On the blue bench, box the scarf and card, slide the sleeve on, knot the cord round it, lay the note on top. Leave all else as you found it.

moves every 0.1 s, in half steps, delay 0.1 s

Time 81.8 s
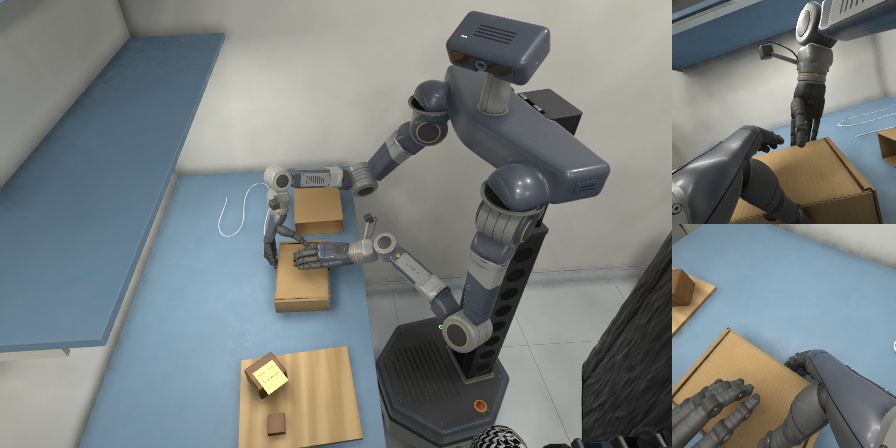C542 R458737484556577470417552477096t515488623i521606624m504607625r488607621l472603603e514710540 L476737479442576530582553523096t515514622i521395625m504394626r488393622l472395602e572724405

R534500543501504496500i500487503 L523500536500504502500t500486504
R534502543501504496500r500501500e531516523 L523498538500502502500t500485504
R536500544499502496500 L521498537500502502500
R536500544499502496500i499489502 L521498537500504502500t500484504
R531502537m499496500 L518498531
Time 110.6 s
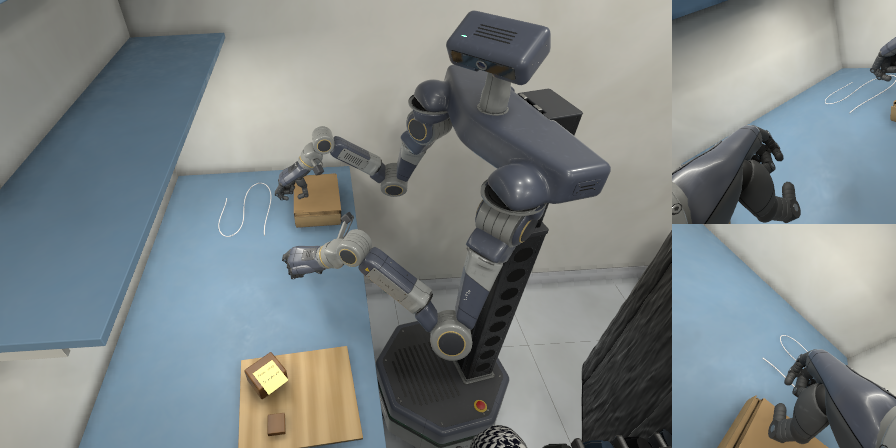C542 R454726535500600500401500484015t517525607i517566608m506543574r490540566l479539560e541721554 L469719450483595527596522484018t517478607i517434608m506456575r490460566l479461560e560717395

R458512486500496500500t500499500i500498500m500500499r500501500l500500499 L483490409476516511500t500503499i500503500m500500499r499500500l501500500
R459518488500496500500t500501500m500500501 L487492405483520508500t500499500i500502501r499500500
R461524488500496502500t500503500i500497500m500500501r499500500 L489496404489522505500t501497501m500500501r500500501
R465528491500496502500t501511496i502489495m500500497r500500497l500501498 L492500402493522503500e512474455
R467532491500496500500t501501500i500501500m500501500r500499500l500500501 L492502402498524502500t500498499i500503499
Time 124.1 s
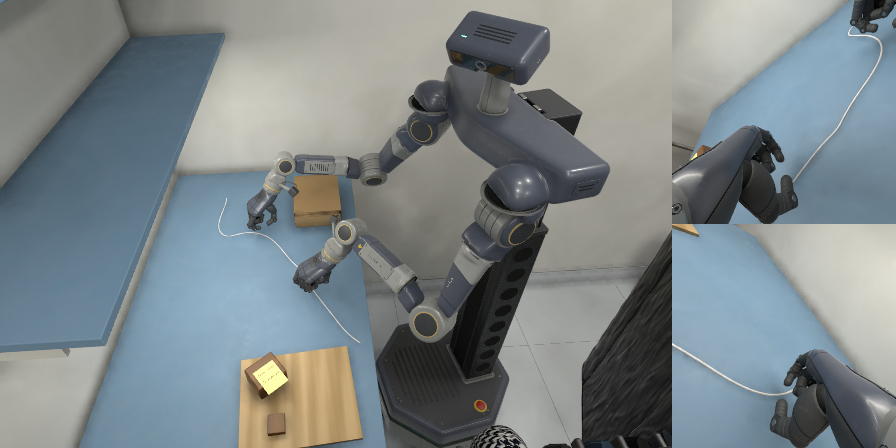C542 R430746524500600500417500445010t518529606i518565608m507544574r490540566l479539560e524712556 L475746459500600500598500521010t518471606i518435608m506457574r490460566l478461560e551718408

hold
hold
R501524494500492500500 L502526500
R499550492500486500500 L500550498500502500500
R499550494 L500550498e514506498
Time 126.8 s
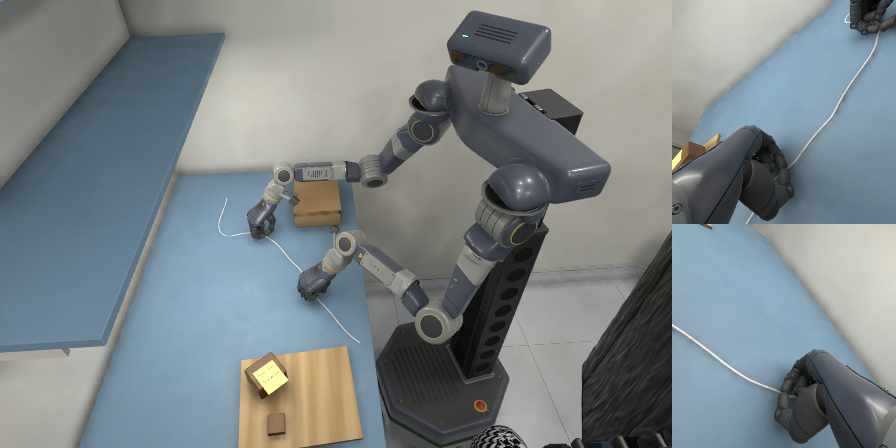C542 R429755522500600500421500439000t517539607i519552608m507544574r490540566l479539560e524713554 L475756458500600500598500521000t518461606i520448607m506457574r490460566l478461559e555719408

Rt501513492i502489493 Lt501488493m500500497r500500497
R504504501m500500497r500500497 Lm500500497r500500497l501500497
R504498501m500500497r500500497l501500497 L502498500i502510494m500500497
R504492501m500500497 L502490500m500500497r500500497
R504478499m500500497r500500497e497494510 L502478500m500500497r500500497l500500498
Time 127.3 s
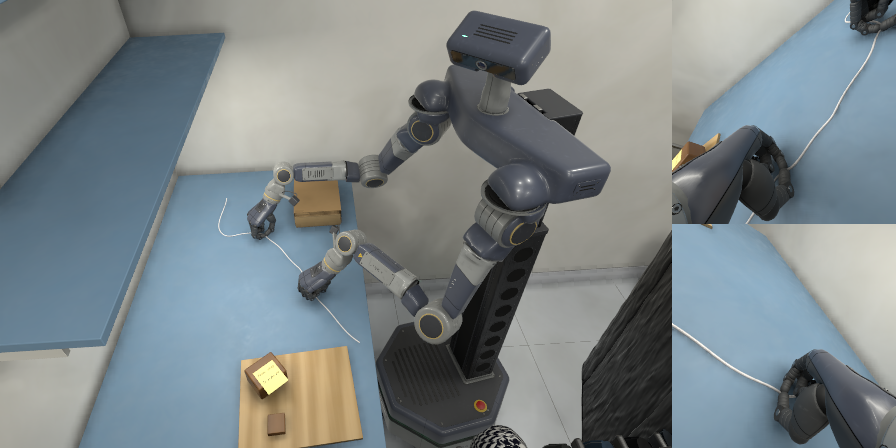C542 R429755522500600500421500439000t518539607i520552607m507544570r490540562l479539556e524713555 L475755458500600500598500521000t518461607i519449607m506456569r490460561l479461555e555719408

R502468498m500500497r500500497l500500498 L504468501m500500497l500500498
R502476500m500500497l500500498 L504478499m500500497r500499498l500499498
Rt501512492m500500497r500501497l500500498 L502492498m500500497r500499498
Rm500500497l500501498 Lt501487492l500499499
Rm500501498 Lm500499498r499499499l500499499
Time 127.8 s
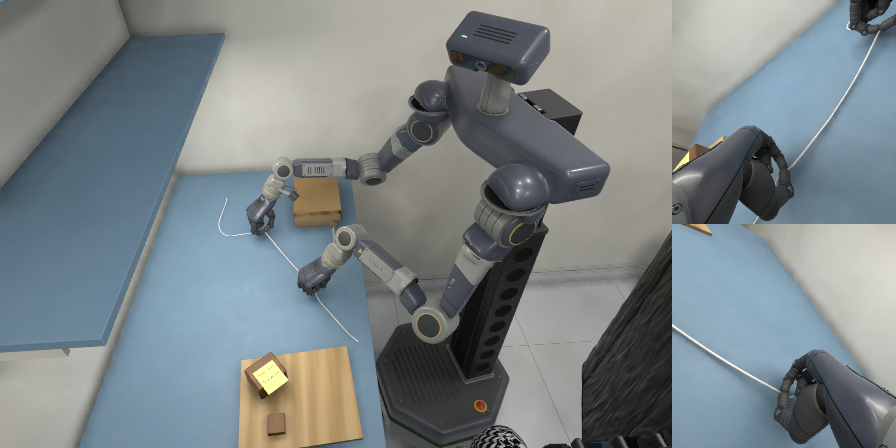C542 R429751522500600500421500439000t518539607i520552608m507544565r490540558l479539553e523712556 L475751459500600500598500521000t518461607i519449607m506456564r491460557l479460552e553718407

Rm500501498r500501499
R504498499l500501499 Li502511493m500499499r499499499l500499499
Rr499501499 Lr500498499
Rr499501499 L505498497
Rr499502499l500501500
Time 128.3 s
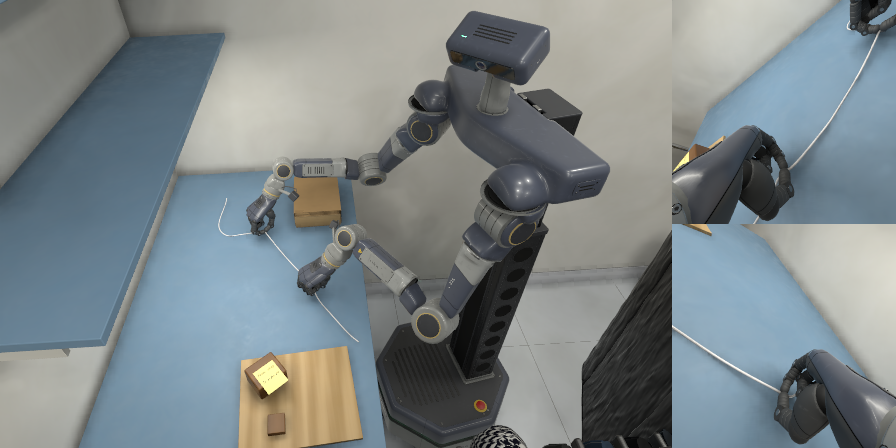C542 R429751522500600500421500439000t518539607i520552608m507545563r490541556l478541551e523712556 L475751459500600500598500521000t518461607i520449607m506455563r490458556l478458551e553718407

L502500498
hold
hold
hold
R495496481500494500500 L520496503500498500500
R488494458500488500500 L541494510500496500500
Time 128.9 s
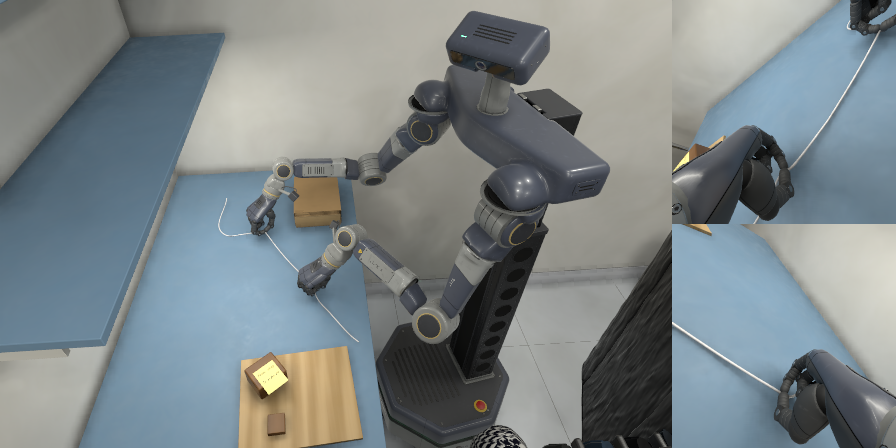C542 R429751522500600500421500439000t518539607i520552608m507545563r490543556l478542551e523712556 L475751458500600500598500521000t518461607i520449607m506455563r490457556l478458551e553719407

R481492437500484502500 L562494519500494500500
R477492420500480502500 L575496527500494500500e535516513
R480496412500478500500 L575500543500494500500e522512517
R484500411500476500500 L565506554500494500500e503506525
R492508414500476502500 L550512562500494500500
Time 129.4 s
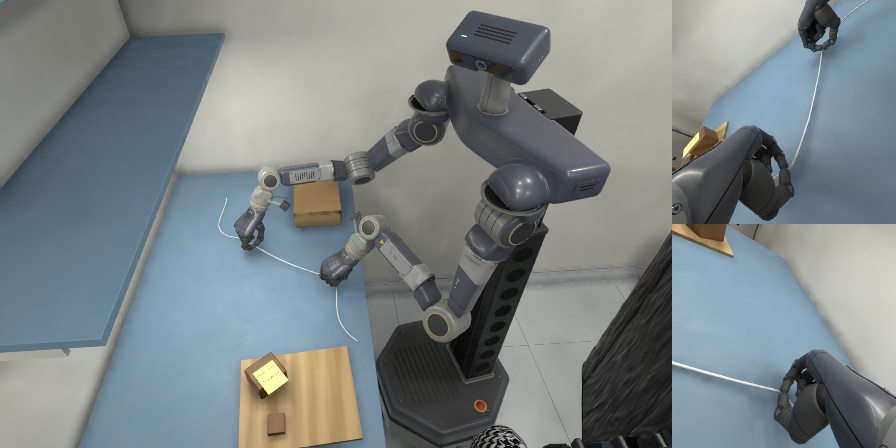C542 R424750502501600500433500425000t518539607i520552608m507545563r490543556l478542551e512706550 L493750467500600500597500526000t518461607i520449607m506455563r490457556l478458551e561723411

R499512419500476502500 L535514564500494500500
R506516428500476500500 L526516562500494500500
R509518437500480500500 L522518556500496498500
R510516459500488502500 L515514536
R506512483500494502500 L508510515
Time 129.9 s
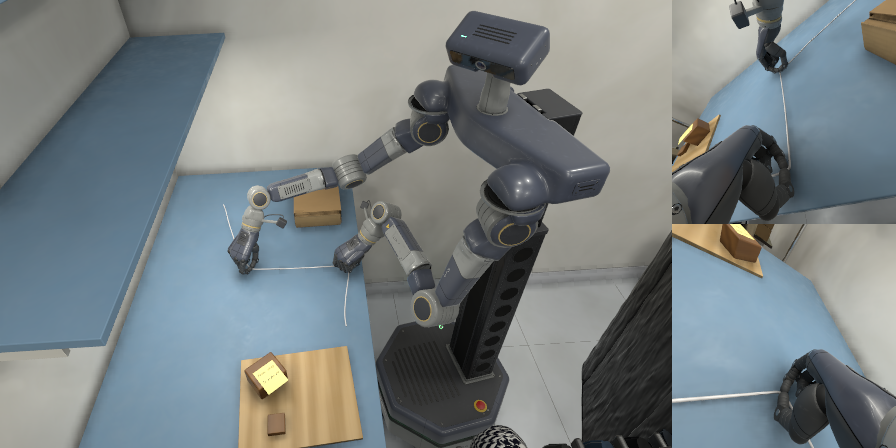C542 R423755482500600500451500413000t518539607i520552608m507545563r490543556l478542551e504701539 L501755483500600500595500531000t518461607i520449608m506455563r490457556l478458551e555721420

L503506505
hold
L502502498500500500500
hold
Rt501512493
Rt501507495i501495496m500499503r500499502l500499501 Lt501492495i501505496m500500502r500501502l500501501
Rt500498499i499505499m500499506r500499504l501499503 Lt500502498i499495499m500501506r500501504l501501503
Rt500491500i498512500m499499510r501497507l501498507 Lt500509500i498487500m500503509r500502508l501502507
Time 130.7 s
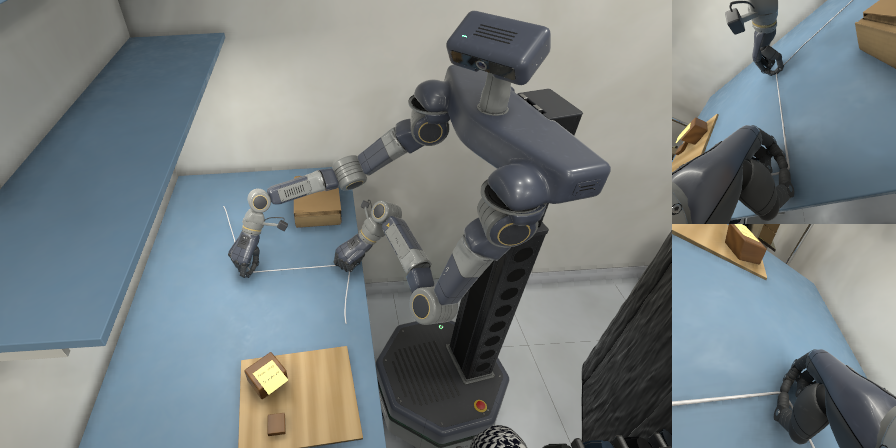C542 R424755481499600500452500412000t518539607i520552607m507545563r490543556l478542551e504701537 L501756484500600500595500531000t518461607i520449607m506455563r490457556l478459551e554721421

Rt499489502i497513501m499500509r500498508l501498504 Lt499511502i497486501m500501508l500501505
Rt499490502i497512502l500499502 Lt499509502i497487501m500500506
Rt499493501i498508501m500500502l500500502 Lt499505501i497492501r500500502l500500502
Rl500500502 Li498495501r500500502l501501502
R502498500t500497500 L502498498t500501500
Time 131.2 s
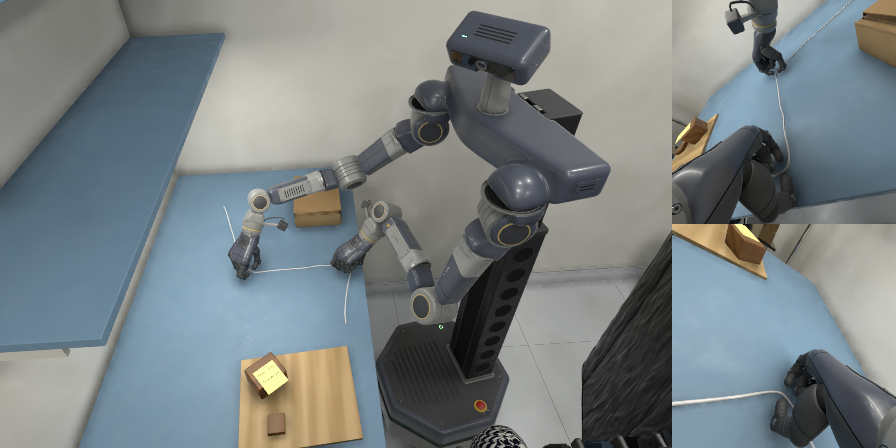C542 R424755481500600500452500412011t517529607i517566607m506544574r490540565l478539557e504701537 L501756484500600500595500531010t517470607i517433607m506457574r490459564l478460557e554721421

R502482500t500502499i500498500l501500501 L502482498t500496498i500503499m500500499r500501500
R502460500t501509497i501492498m500500498r500501498l501500499 L500460498t501491497i501509497m500500497r500500497l500499498
R502432498500500500500t501515494i502486494m500500497r500500497l501500498e488482514 L502436500t501487495i502513495l501500497
R504414503t500500501i500499501m500500501r500500501l500500501e485476518 L503418505500500502500t501491496m500500497r500500497l501500497
R510412518501506496500i499504502e489478523 L500414516501500504500t500507503i499496503m500500502r500500502l500500502
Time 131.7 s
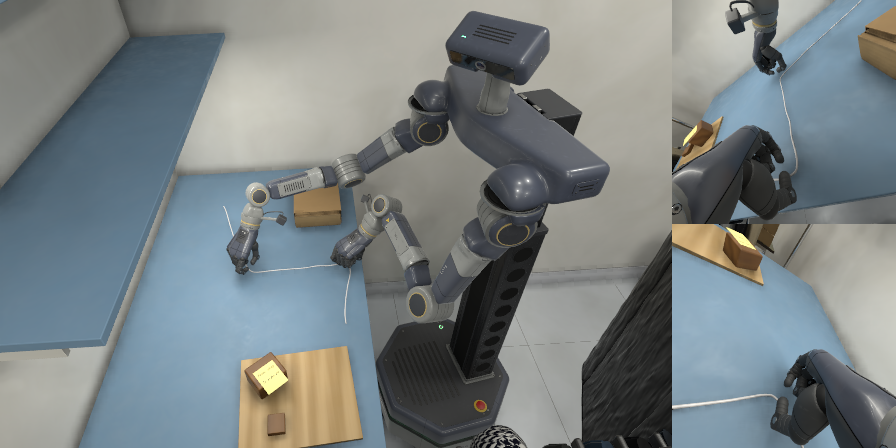C542 R424747481500600500452500412003t518535604i518561605m506543572r490540564l479540557e503700539 L501748484500600500595500531000t518464604i518440605m507457572r490460563l479461557e551720422

R517420535499512490500r500500502e494484527 L497422532505502509500t499511504r500500502
R526444556500518484500t500496501e503492535 L494444558506502515500r500500502
R533468577501522478500 L491464579507504521500m500500502r500500502
R538484588499526476500 L487480589509504525500e473474551
R540488590499526476500 L487488591510504526500e479476550
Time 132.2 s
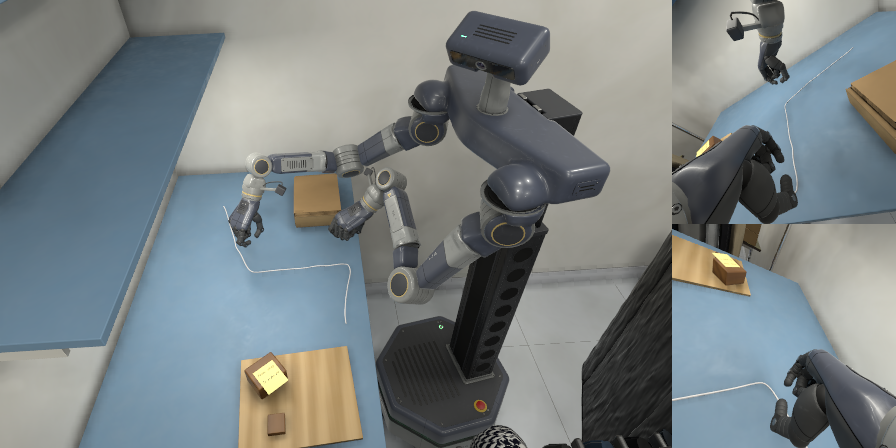C542 R429730493511599500441506419010t517530606i518565608m506543574r490540566l478539559e504697549 L499730497489599504595510529009t517470606i518436608m507457574r490460565l479461559e540713432

R540490588501526476500 L489490591510504526500e486476553
R538490586501526476500 L489490591510504526500e490476555
R538490588502528474500 L489490589510506526500
R540490590502528474500 L489490589510506526500
R540488590501526476500 L487490591510504526500
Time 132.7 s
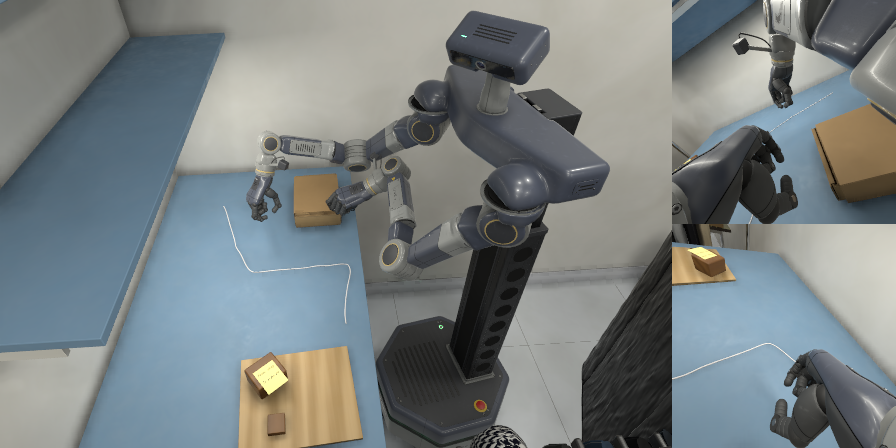C542 R440727519533594494425522437010t518529606i518565608m506543574r490540566l478539559e511700560 L494727523466593514591530527010t517471606i518436608m507457575r490460566l479461559e536706447

R540488588501526476500 L487490591510504526500
R540490588501526476500 L487490589510506526500
R540492588501526476500e519486537 L488490585510506526500e517462567
R538490588501526476500 L492492570507504519500e518464559
R538490586501526476500 L495494550506502513500
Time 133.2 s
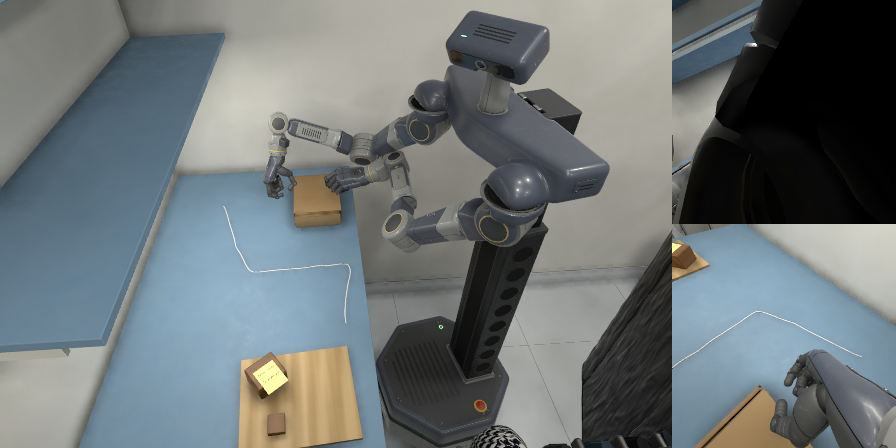C542 R452724544551585483419540458010t518529606i518565608m506543574r490540566l478539559e518699569 L489724550445580524583549527010t517471606i518436608m507457575r490460566l479461559e540697466

R533492569501520482500 L497496524503502508500
R524492548500514488500
R513496524501508492500
hold
R502498498
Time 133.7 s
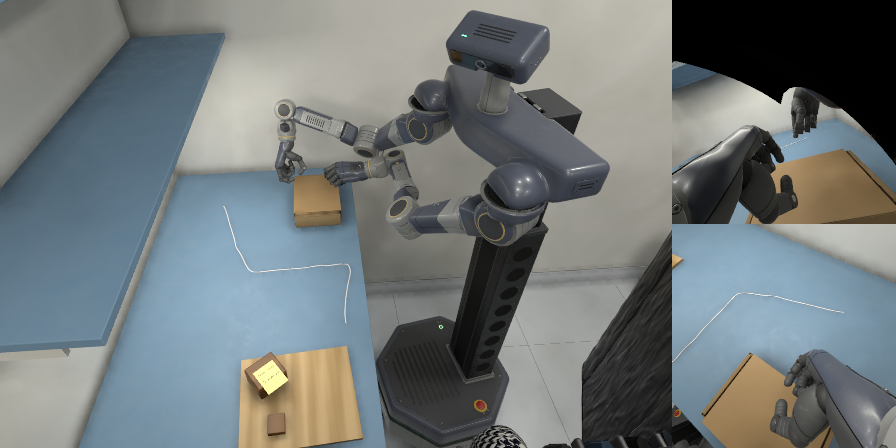C542 R459722560559576473420553472010t518529606i518565608m506543574r490540566l478539559e521696575 L488723557440576526580553527010t517471606i518436608m507457575r490460566l479461559e542693472

hold
hold
Lt501503505i499496506m499500504r500500501
Lt501513514i498483515m499495521r500502512l501502506
Lt501525518i499470517m497473543r498492537l501500526
Lt499534512i502465509m497448545r497461553l497476546
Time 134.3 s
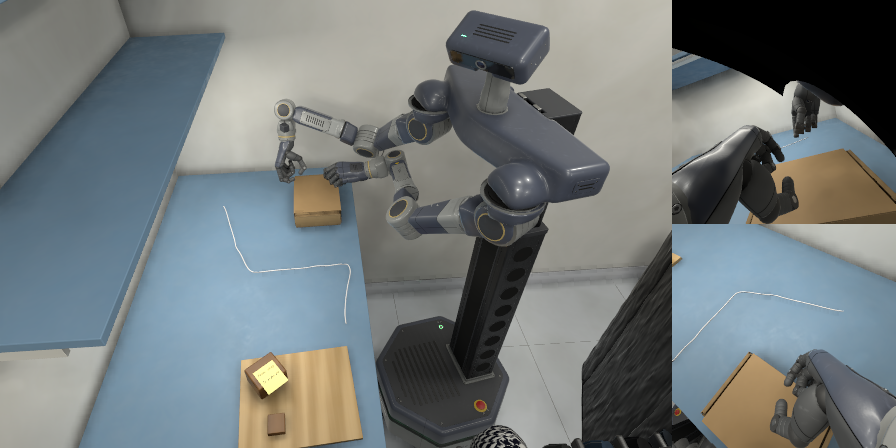C542 R459722560560576474420553473010t518529606i518565608m506543574r490540566l478539559e521696575 L488723557440576526580553527016t518475612i516430616m506457581r490461569l479461560e542694472

Lt499529503i505477501m497448528r496435542l492442539
Lt497517499i505489498m501467510r498449520l492440518
Lt498507498m501481500r501472501l496457497
Lr501487497l500484495
Lr501491498l501495497
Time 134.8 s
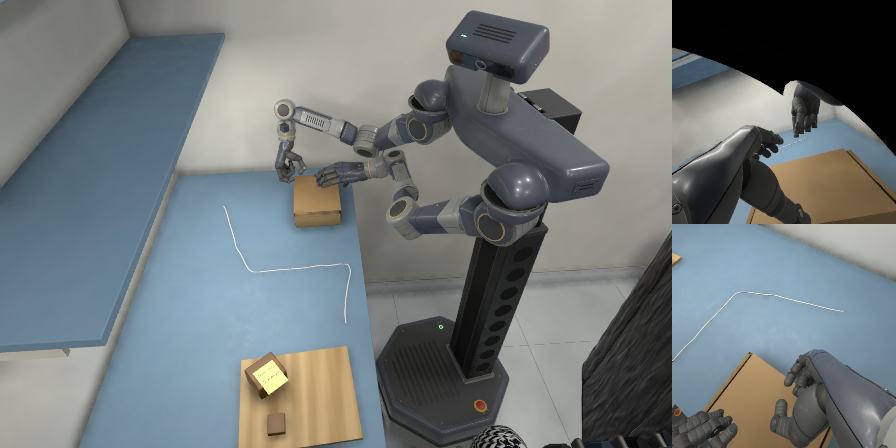C542 R459722560560576474420553472010t518529606i518565608m506543574r490540566l478539559e521696575 L488723556440576526580553527096t516512623i521395624m504400627r487402624l472403606e542694472

Rt500500501i500501502 Ll500497498
Rt501494508i499508510m500500508r500500503l501499501 Lt501501500
Rt501481516i500523517m499512532r500500521l502496511 Ll500500501
Rt499467516i499533514m498541547r497523548l500507536 Lt500501500l500501501
Rt498466509i504531506m498555540r495551552l495538547 Lt499500500l500499500
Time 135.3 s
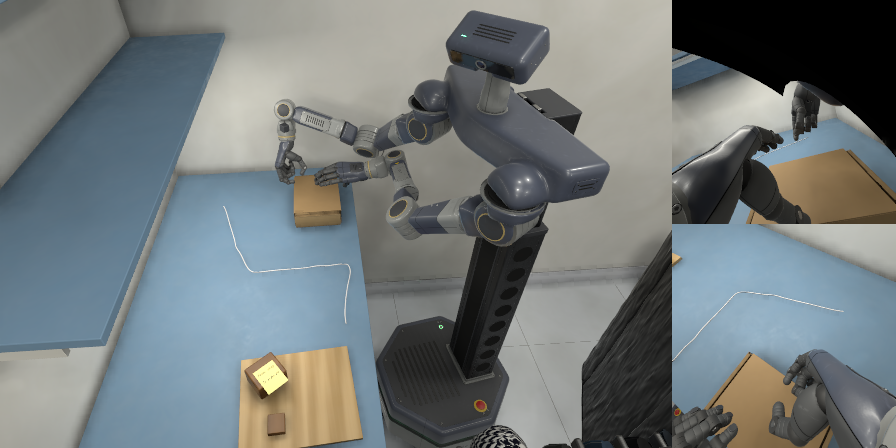C542 R459722560560576474420553472021t518523615i516574619m506543586r490539572l479538562e521696575 L488723556440576526580553527096t516512623i521394624m504394625r488393622l472396602e542694472

Ri502517500m499547519r497563533l490564532 Ll500499499
Rt498489498i504507499m500528503r500547509l493557508
Rm500513500r502519498l497531494
Rr501508498l500511495
Rl500505497
